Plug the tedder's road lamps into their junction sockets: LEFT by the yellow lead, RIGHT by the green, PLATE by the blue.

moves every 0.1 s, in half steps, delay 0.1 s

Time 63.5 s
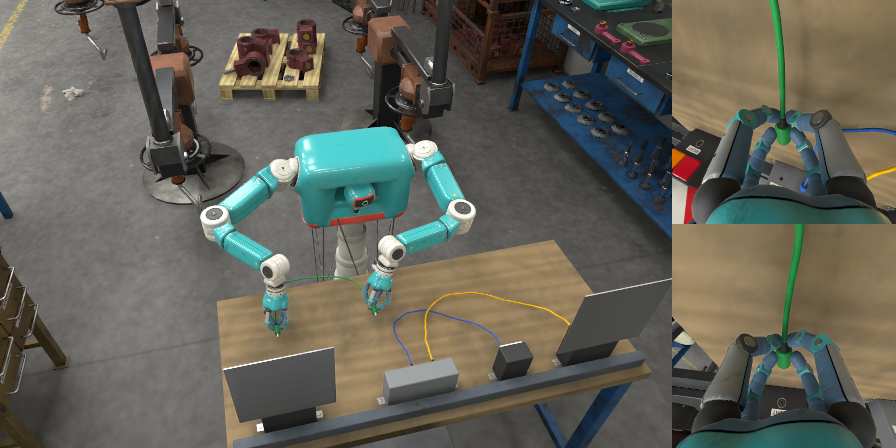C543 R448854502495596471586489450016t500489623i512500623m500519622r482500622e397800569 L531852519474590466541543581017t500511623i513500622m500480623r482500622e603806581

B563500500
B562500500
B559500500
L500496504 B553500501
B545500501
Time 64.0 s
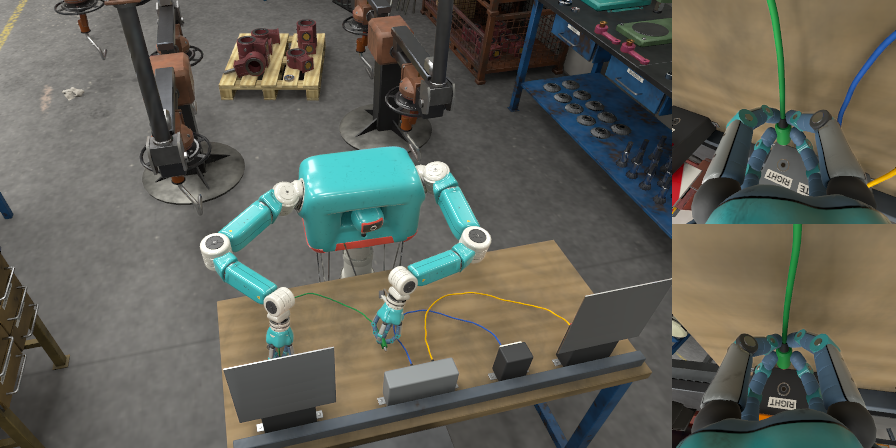C543 R455854467495596471586489450016t500489623i512500623m500519622r482500622e404800531 L537853483474590466541542581017t500511623i513500622m500480623r482500622e610806543

B535500501
B523500501
hold
hold
hold
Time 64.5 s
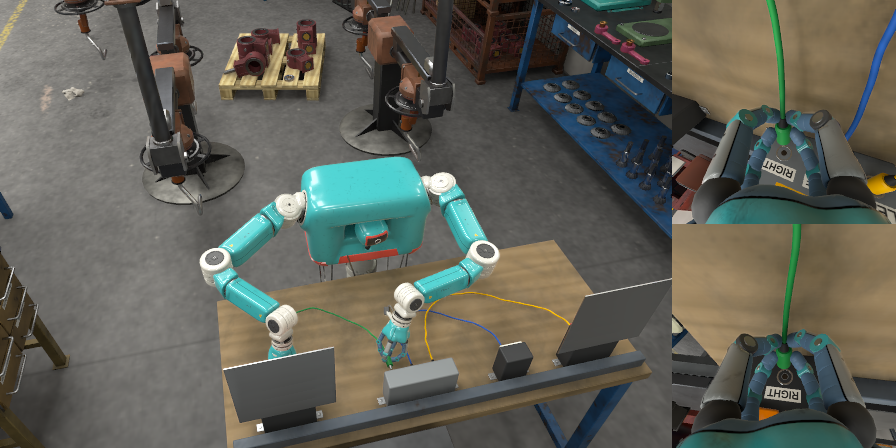C543 R457854457495596471586489450016t500489623i512500623m500519622r482500622e406800521 L539853473474590466541542581017t500511623i513500622m500480623r482500622e612806533

hold
hold
hold
hold
hold
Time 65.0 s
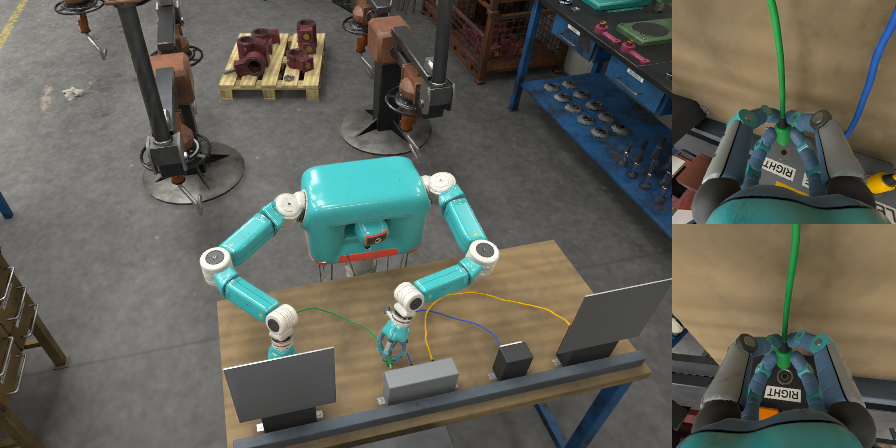C543 R457854457495596471586489450016t500489623i512500623m500519622r482500622e406800521 L539853473474590466541542581017t500511623i513500622m500480623r482500622e612806533

hold
R502496490 L502498488
R505496482500498500500 L505498478500502500500
R507498478500496500500 L505498474
R507498478 L505498474
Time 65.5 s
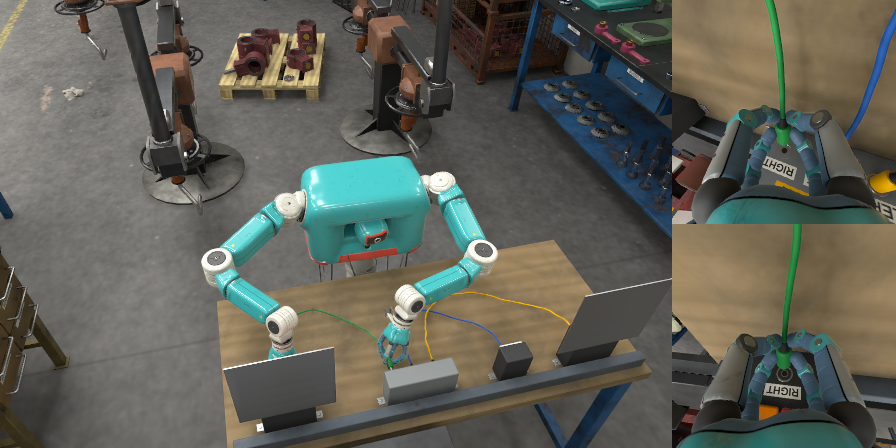C543 R458854454495596471587489451016t500489623i512500623m500519622r482500622e408800520 L540853470474590466542542580017t500511623i513500622m500480623r482500622e611806532

R505496482 L505498480
R504496486 L502498484
R502498490 L502498488498500500500
R502500490 L502498490
R502500492 L502500492
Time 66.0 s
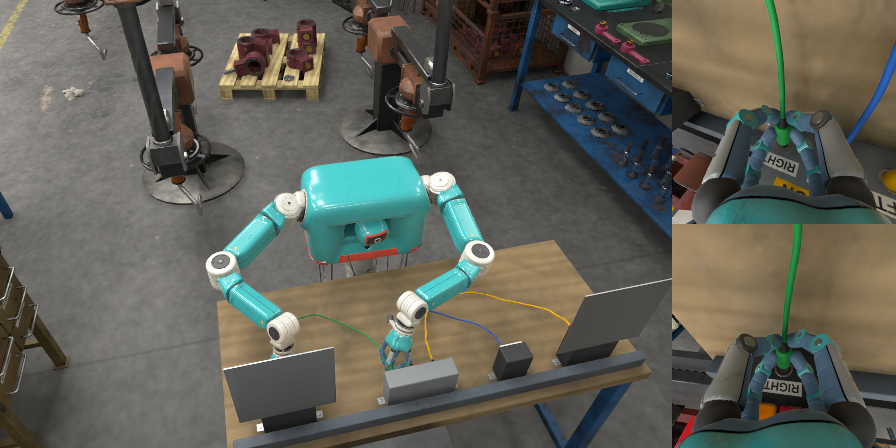C543 R459854449496596471587489452016t500489623i512500623m500519622r482500622e412801517 L541853464474590466542543580017t500511623i513500622m500480623r482500622e608807532

R502498492 L502500492
R502498490 L502498490
R502496490 L502498490
Rt500508496i488500494m500489495r512500495
Rt500509495i487500493m500487494r513500494 Lt500492496i488500494m500512495r512500495
